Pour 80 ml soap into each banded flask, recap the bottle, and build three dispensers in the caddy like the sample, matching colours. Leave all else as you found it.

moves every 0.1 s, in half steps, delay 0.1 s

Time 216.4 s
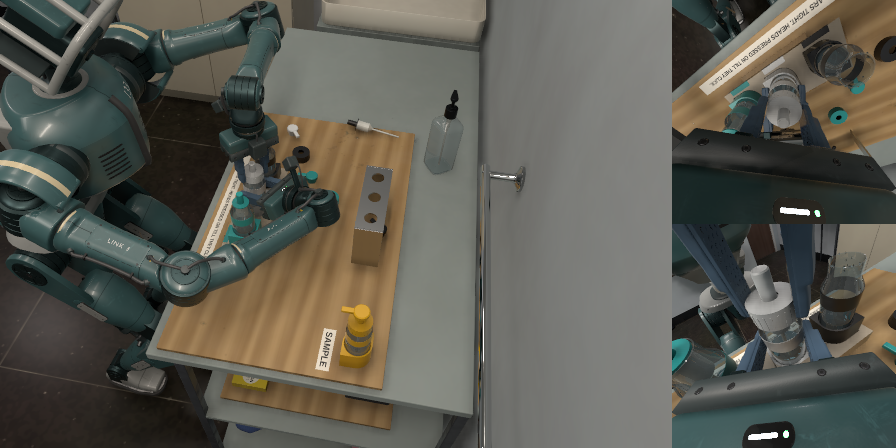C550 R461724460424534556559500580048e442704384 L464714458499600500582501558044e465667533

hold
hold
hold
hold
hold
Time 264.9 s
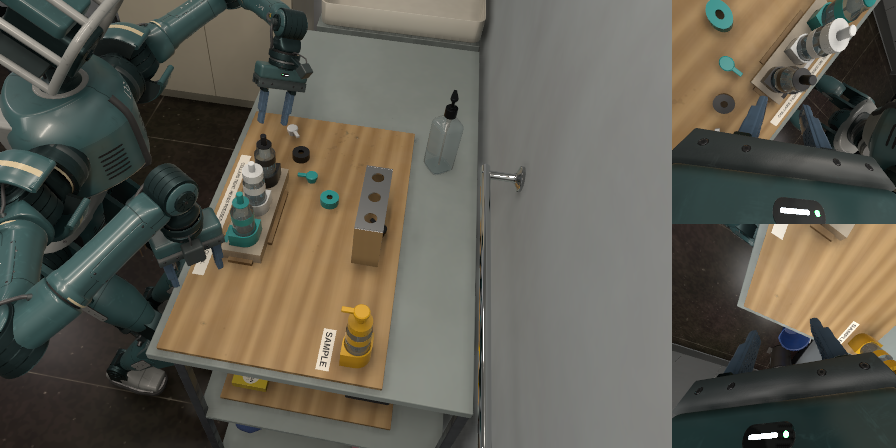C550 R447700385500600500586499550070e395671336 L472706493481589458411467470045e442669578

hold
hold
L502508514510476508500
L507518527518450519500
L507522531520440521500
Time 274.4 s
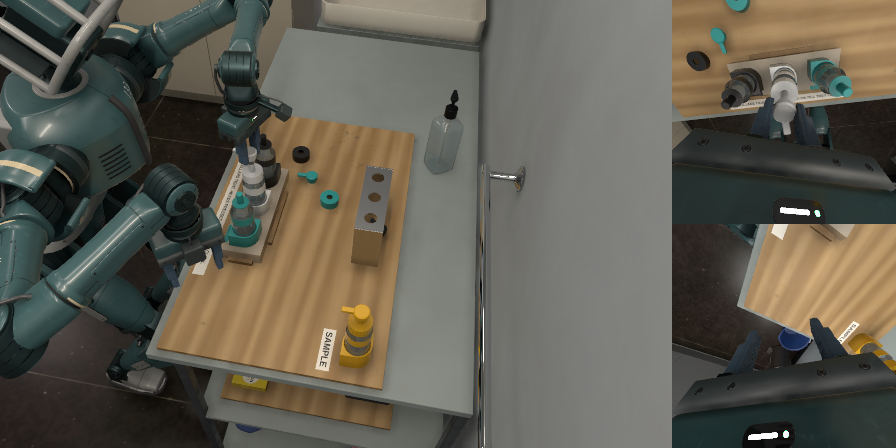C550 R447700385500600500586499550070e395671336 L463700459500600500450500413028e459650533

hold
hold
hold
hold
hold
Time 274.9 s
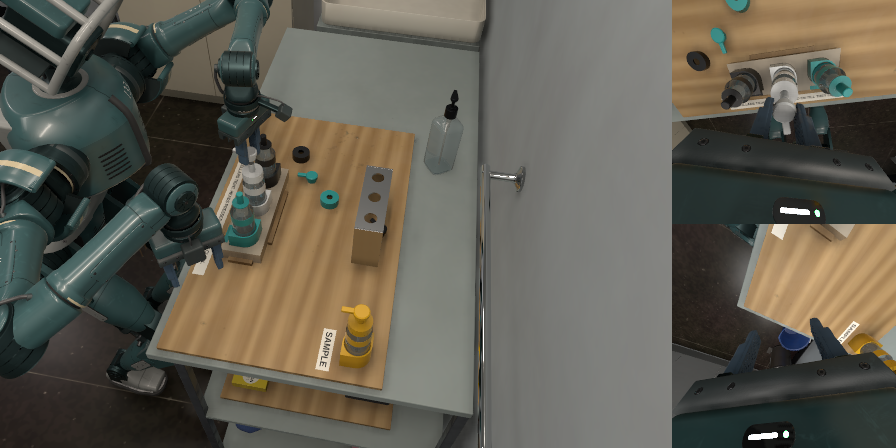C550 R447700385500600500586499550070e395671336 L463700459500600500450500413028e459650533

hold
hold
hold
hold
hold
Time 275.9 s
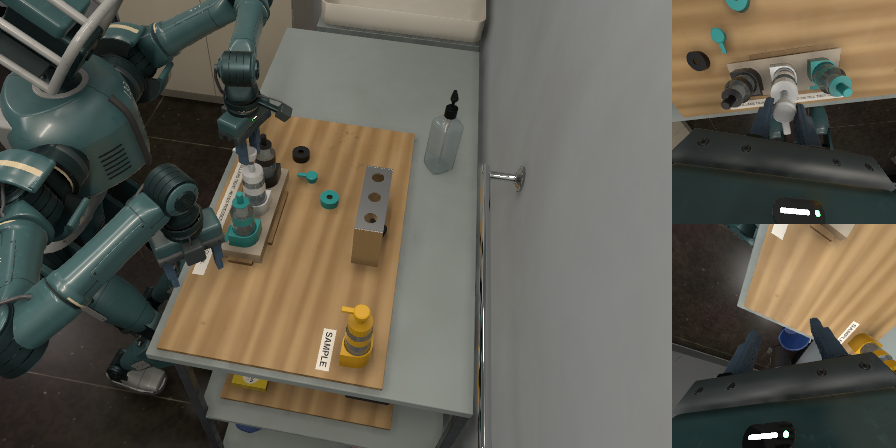C550 R447700385500600500586499550070e395671336 L463700459500600500450500413028e459650533

hold
hold
hold
hold
hold
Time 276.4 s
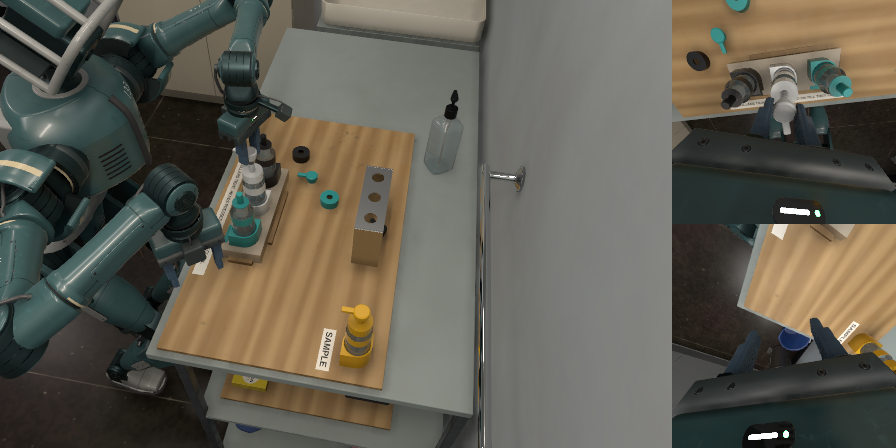C550 R447700385500600500586499550070e395671336 L463700459500600500450500413028e459650533

hold
hold
hold
hold
hold
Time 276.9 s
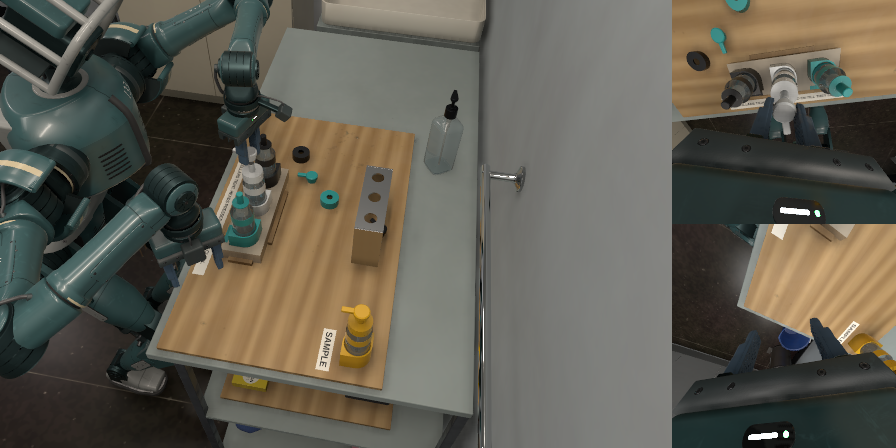C550 R447700385500600500586499550070e395671336 L463700459500600500450500413028e459650533

hold
hold
hold
hold
hold
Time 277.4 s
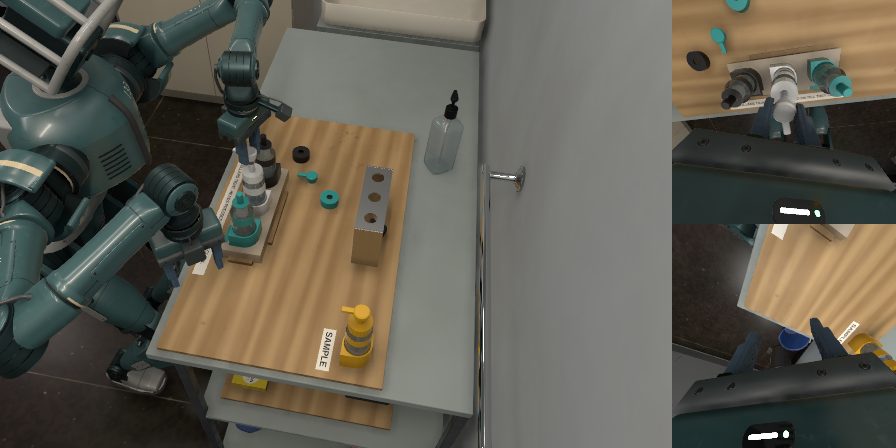C550 R447700385500600500586499550070e395671336 L463700459500600500450500413028e459650533

hold
hold
hold
hold
hold
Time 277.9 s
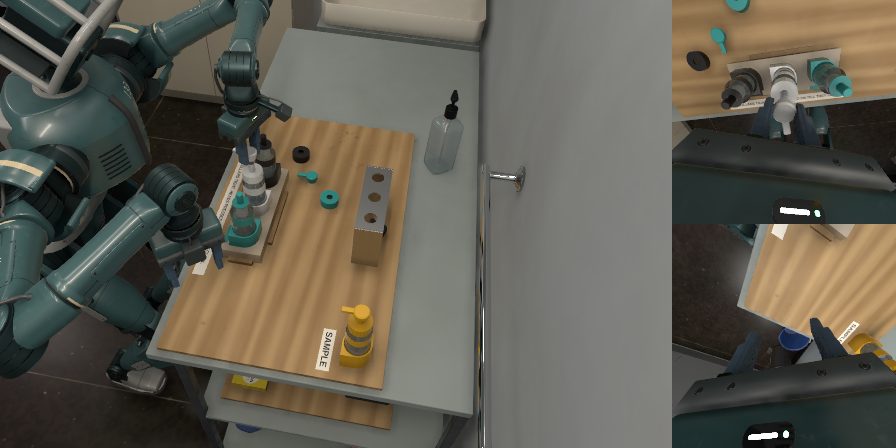C550 R447700385500600500586499550070e395671336 L463700459500600500450500413028e459650533

hold
hold
hold
hold
hold
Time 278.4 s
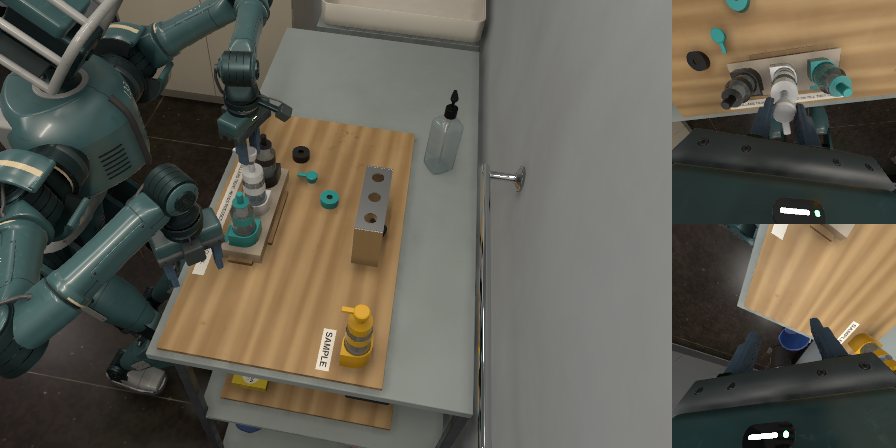C550 R447700385500600500586499550070e395671336 L463700459500600500450500413028e459650533

hold
hold
hold
hold
hold
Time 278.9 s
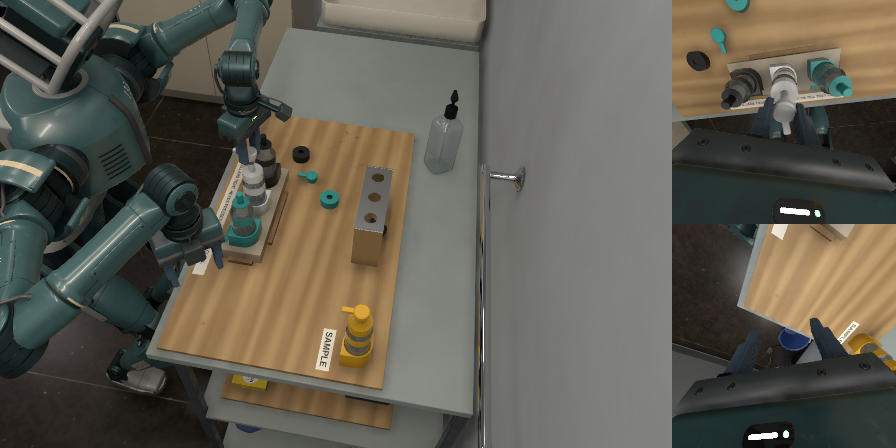C550 R447700385500600500586499550070e395671336 L463700459500600500450500413028e459650533

hold
hold
hold
hold
hold
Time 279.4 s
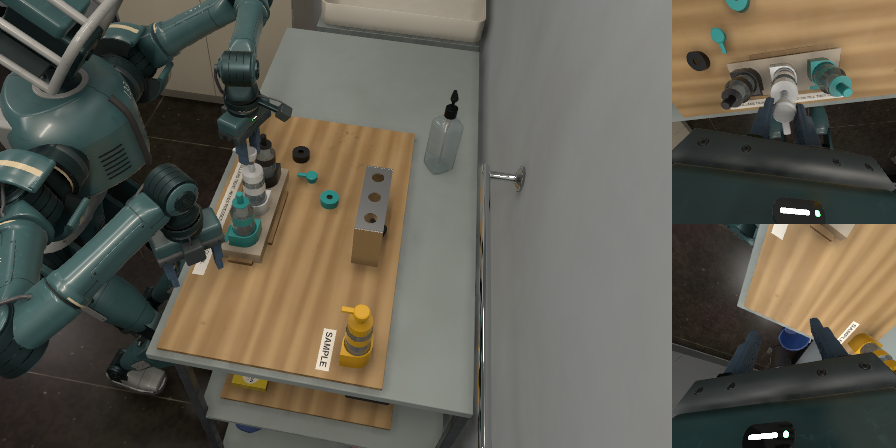C550 R447700385500600500586499550070e395671336 L463700459500600500450500413028e459650533

hold
hold
hold
hold
hold
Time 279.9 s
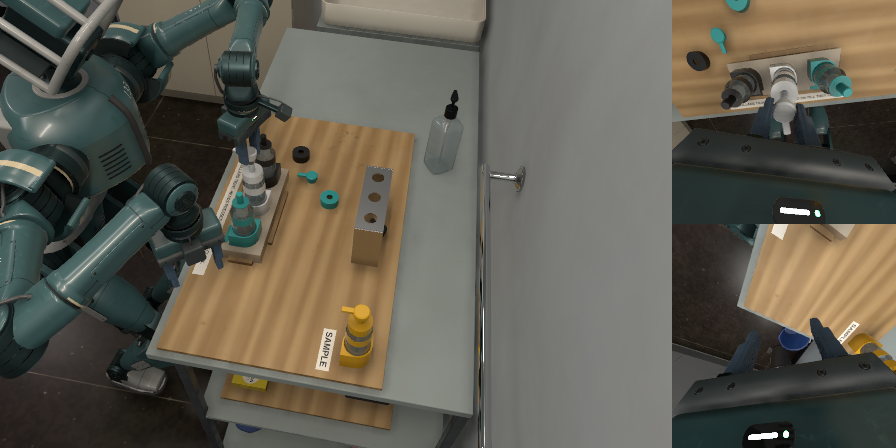C550 R447700385500600500586499550070e395671336 L463700459500600500450500413028e459650533

hold
hold
hold
hold
hold
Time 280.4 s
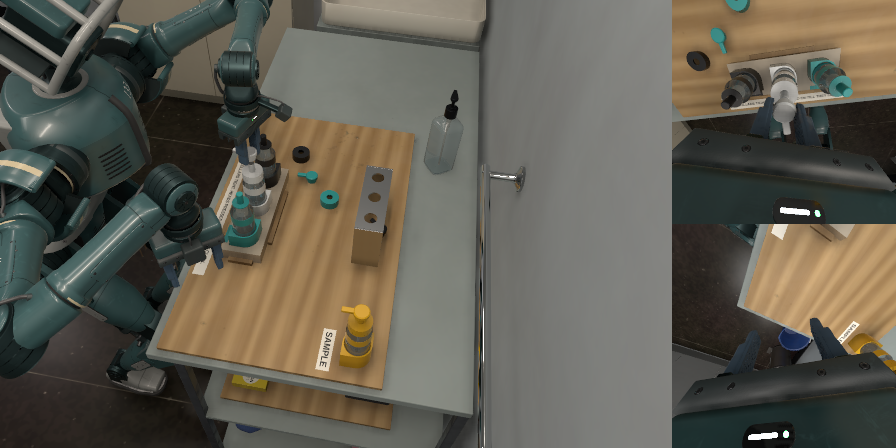C550 R447700385500600500586499550070e395671336 L463700459500600500450500413028e459650533

hold
hold
L500504500
L500508500
L502514500500502502500
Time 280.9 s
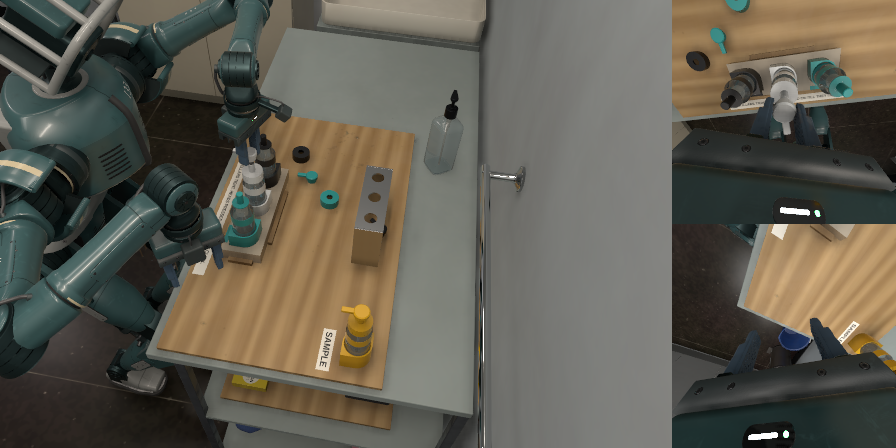C550 R447700385500600500586499550070e395671336 L463701459500600500450500413028e459650533

L502518500
L502520500
L500518500
L500516500
L502520500
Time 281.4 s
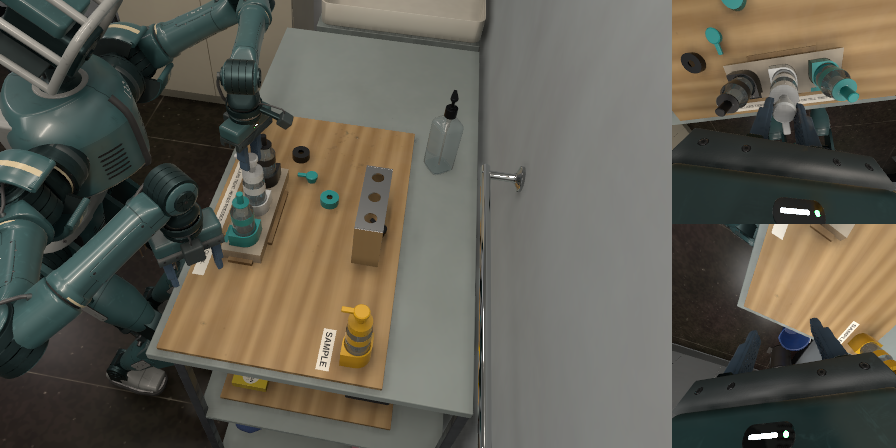C550 R447700385500600500586499550070e395671336 L464705458500600500449500414028e460652533

L500520500
L500520500
L500510502
L500502502
L500496502
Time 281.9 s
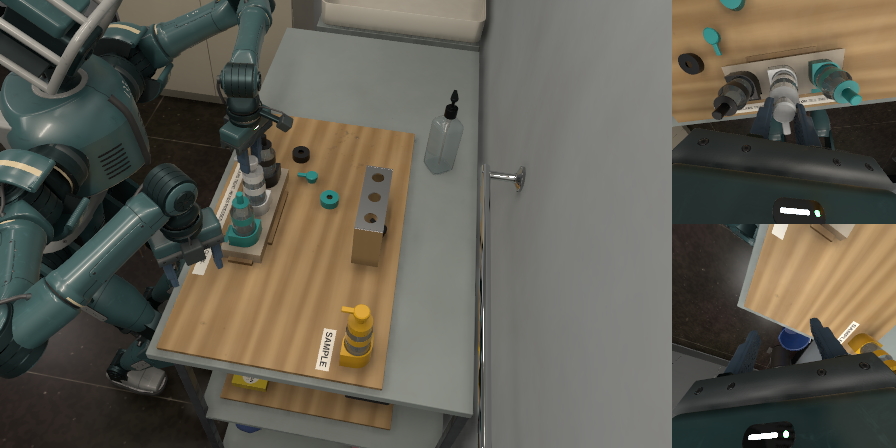C550 R447700385500600500586499550070e395671336 L464706458500600500449500414028e460653533

L500490500
hold
hold
L500498500
hold
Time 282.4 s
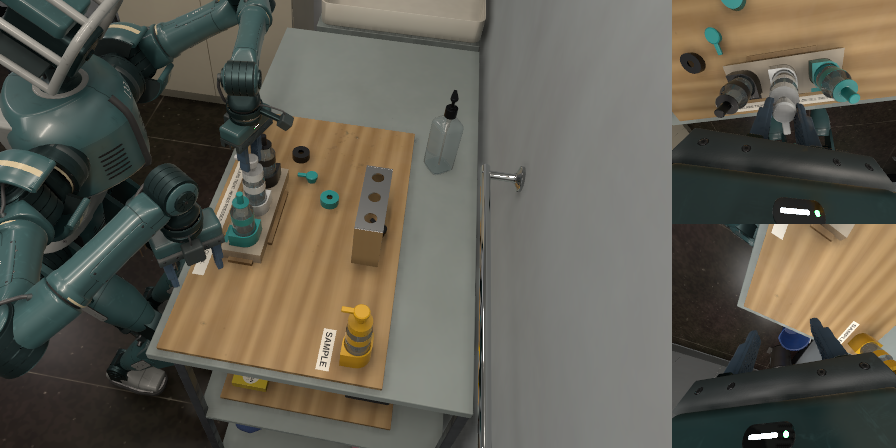C550 R447700385500600500586499550070e395671336 L464705458499600500449500414028e460652533

hold
hold
hold
hold
hold
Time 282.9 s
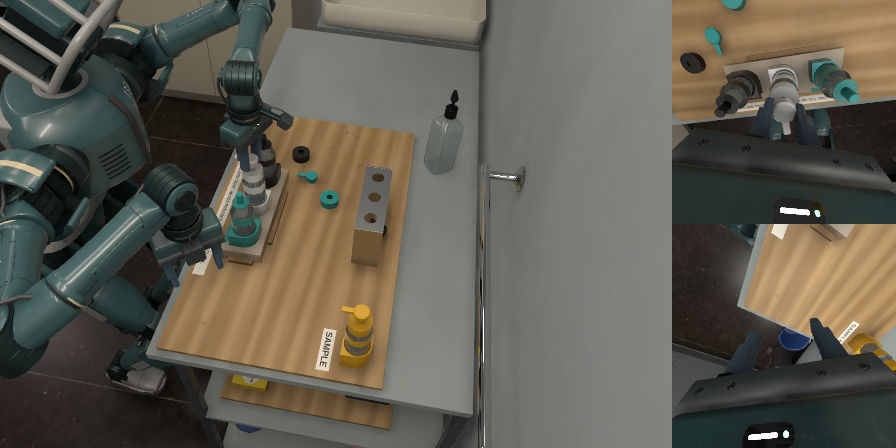C550 R447700385500600500586499550070e395671336 L464705458499600500449500414028e460652533

hold
hold
hold
hold
hold
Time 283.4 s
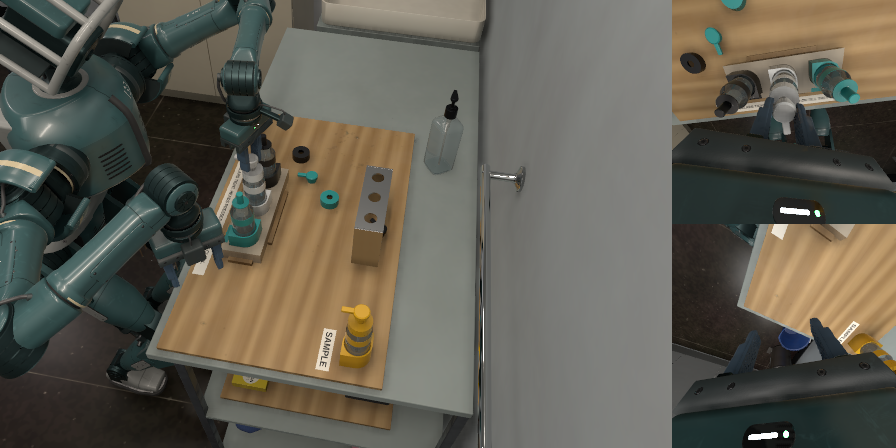C550 R447700385500600500586499550070e395671336 L464705458499600500449500414028e460652533

hold
hold
hold
hold
hold
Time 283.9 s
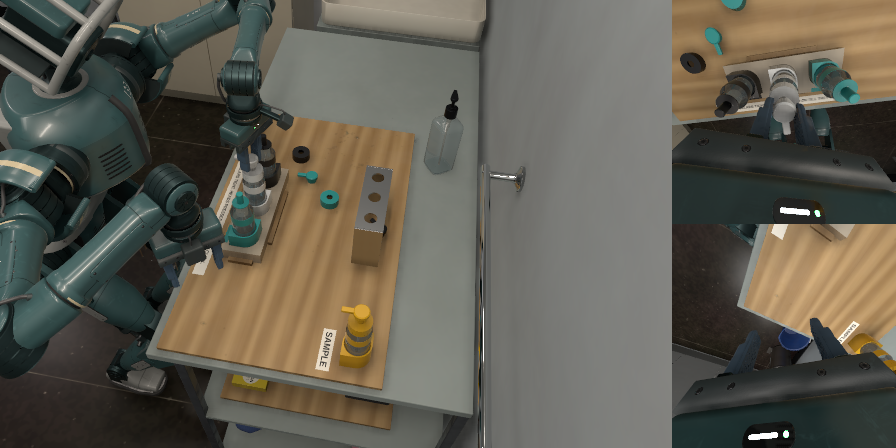C550 R447700385500600500586499550070e395671336 L464705458499600500449500414028e460652533

hold
hold
hold
hold
hold
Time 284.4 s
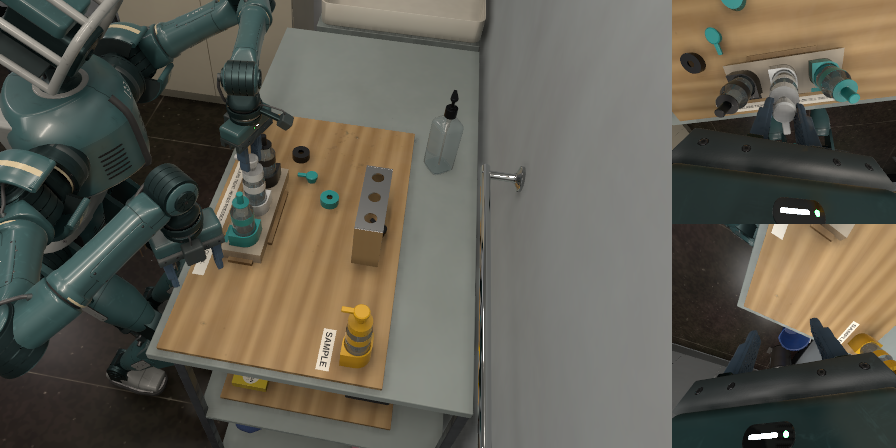C550 R447700385500600500586499550070e395671336 L464705458499600500449500414028e460652533

hold
hold
hold
hold
hold
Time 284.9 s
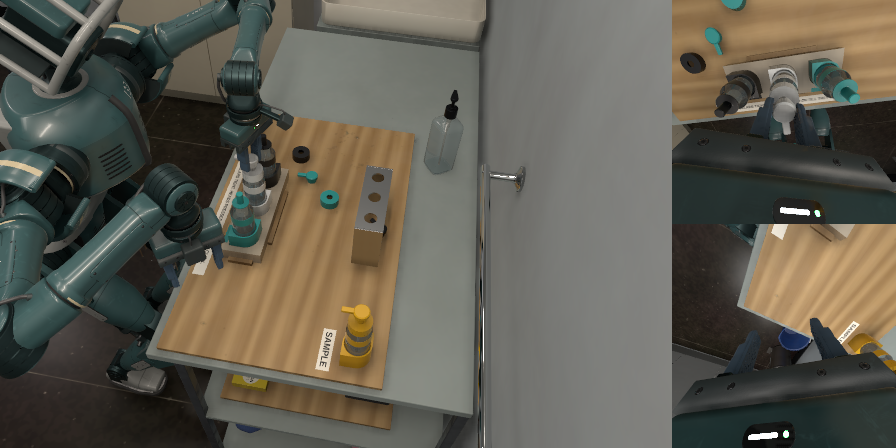C550 R447700385500600500586499550070e395671336 L464705458499600500449500414028e460652533

hold
hold
hold
hold
hold
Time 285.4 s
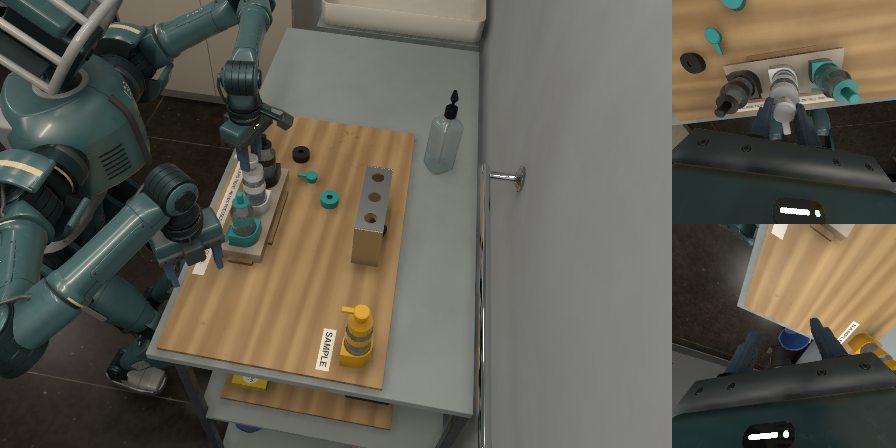C550 R447700385500600500586499550070e395671336 L464705458499600500449500414028e460652533

hold
hold
hold
hold
hold
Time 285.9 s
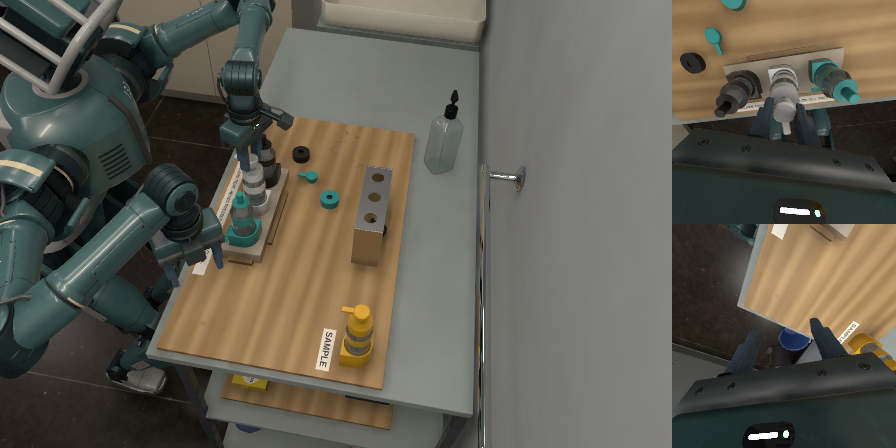C550 R447700385500600500586499550070e395671336 L464705458499600500449500414028e460652533

hold
hold
hold
hold
hold
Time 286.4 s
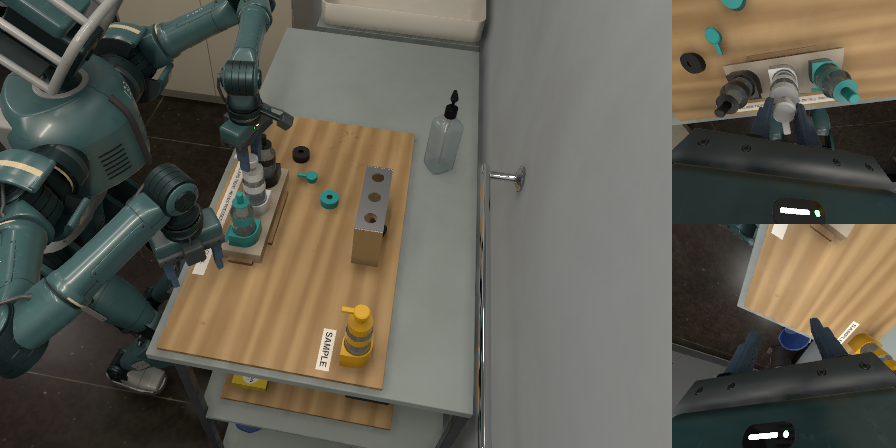C550 R447700385500600500586499550070e395671336 L464705458499600500449500414028e460652533

hold
hold
hold
hold
hold
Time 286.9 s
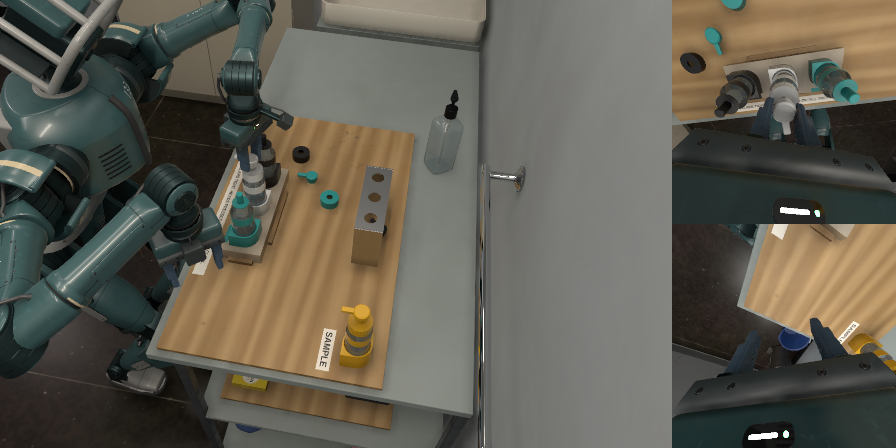C550 R447700385500600500586499550070e395671336 L464705458499600500449500414028e460652533

hold
hold
hold
hold
hold
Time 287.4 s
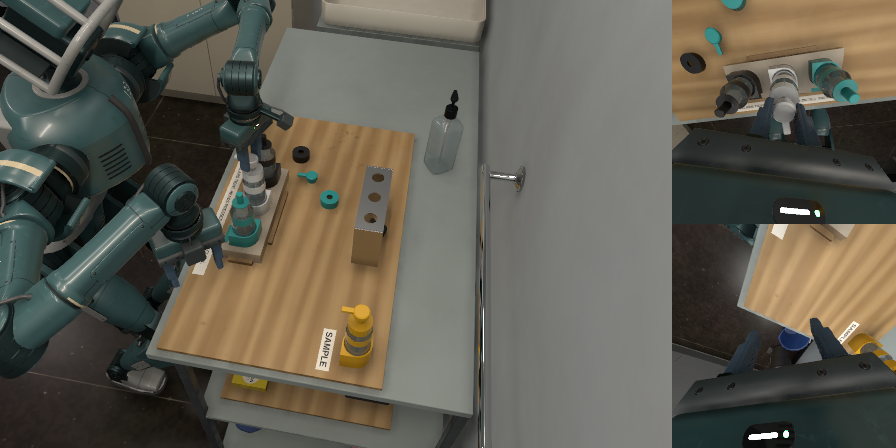C550 R447700385500600500586499550070e395671336 L464705458499600500449500414028e460652533

hold
hold
hold
hold
hold
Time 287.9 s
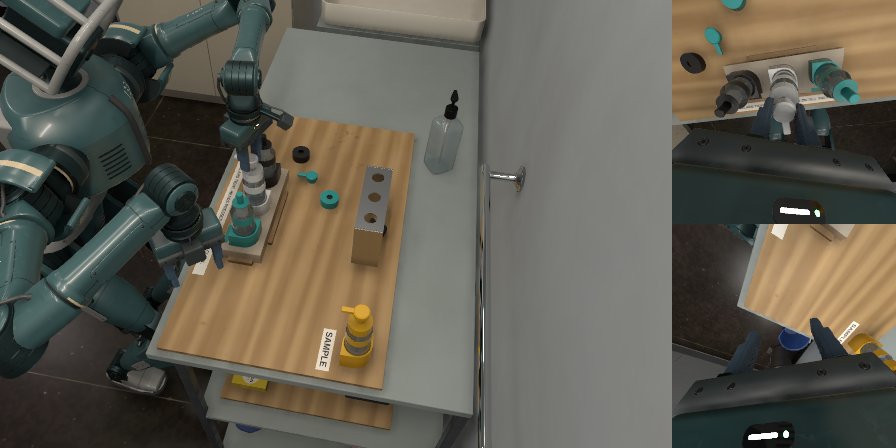C550 R447700385500600500586499550070e395671336 L464705458499600500449500414028e460652533

hold
hold
hold
hold
hold
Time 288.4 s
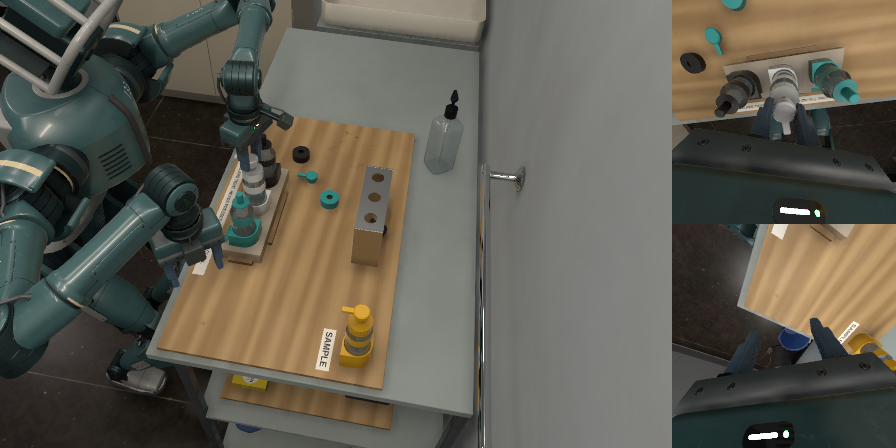C550 R447700385500600500586499550070e395671336 L464705458499600500449500414028e460652533

hold
hold
hold
hold
hold
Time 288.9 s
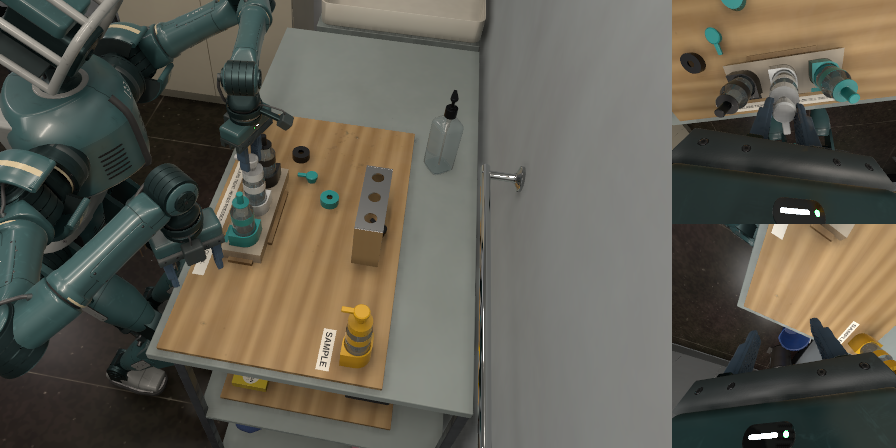C550 R447700385500600500586499550070e395671336 L464705458499600500449500414028e460652533

hold
hold
hold
hold
hold
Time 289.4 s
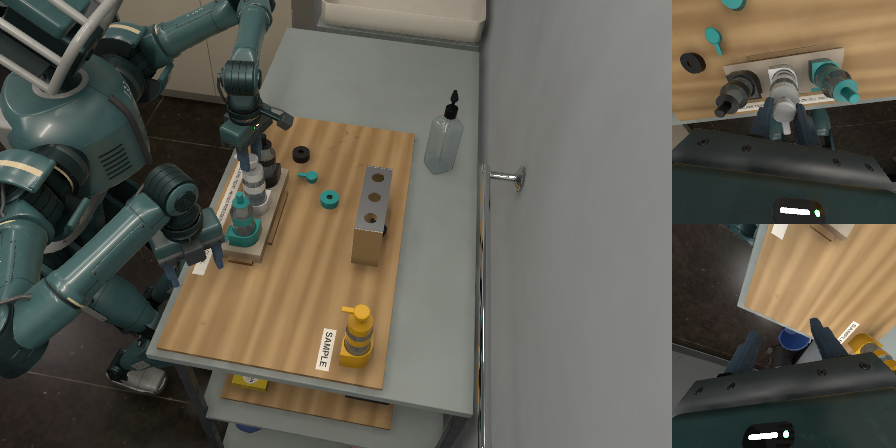C550 R447700385500600500586499550070e395671336 L464705458499600500449500414028e460652533

hold
hold
hold
hold
hold
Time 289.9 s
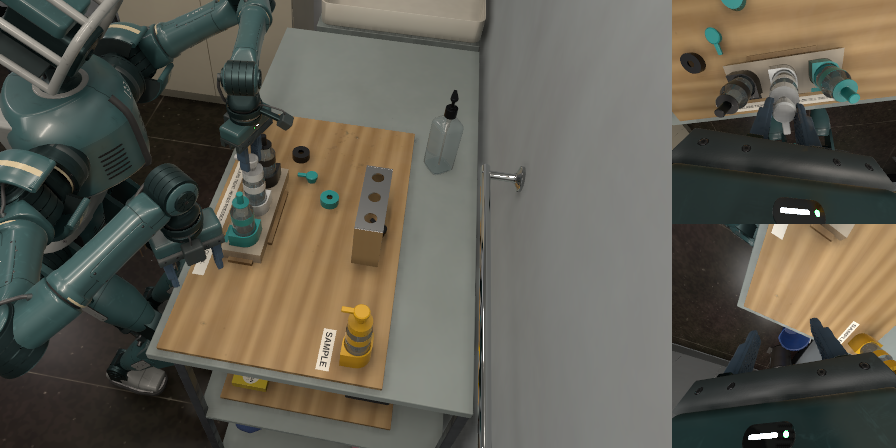C550 R447700385500600500586499550070e395671336 L464705458499600500449500414028e460652533

hold
hold
hold
hold
hold
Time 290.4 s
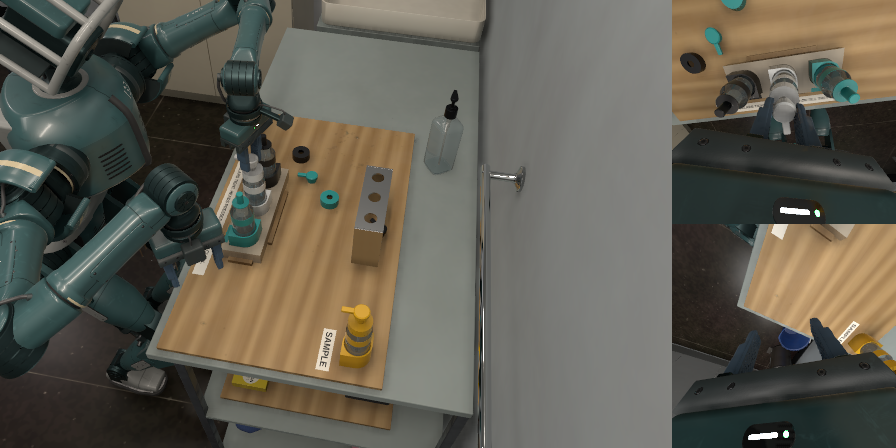C550 R447700385500600500586499550070e395671336 L464705458499600500449500414028e460652533

hold
hold
hold
hold
hold
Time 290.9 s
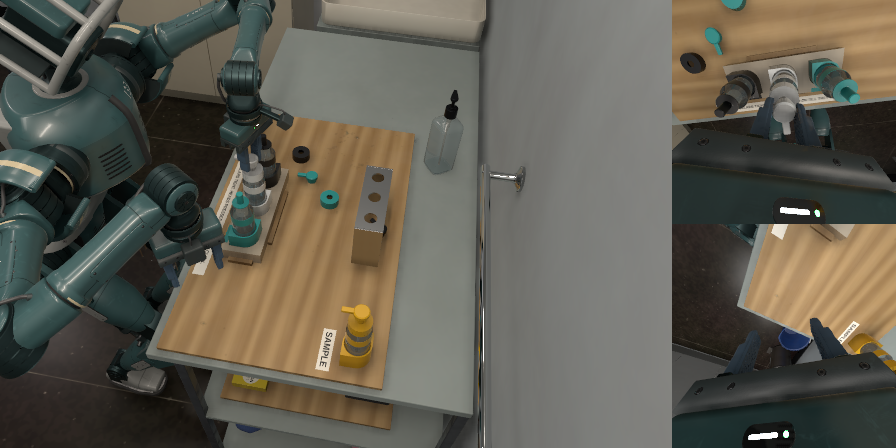C550 R447700385500600500586499550070e395671336 L464705458499600500449500414028e460652533

hold
R505510517513502506497 L500504500
R511522539527502514500 L500510500500500500517
R519534562543504523500
R524542577556504529500 L500500500
